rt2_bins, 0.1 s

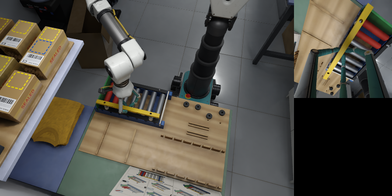R 523 -333 901, 1 2 -100, -100 0 -1, 18, tips 0 -19 199, 11 8 198, -10 8 198. Base. Camera 921 -117 1765, -47 -14 -87, -26 96 -2

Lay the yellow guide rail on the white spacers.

0 128 128 128 128 128 128 250 128 128 128 128 128 128 128 128 128 128 128 128
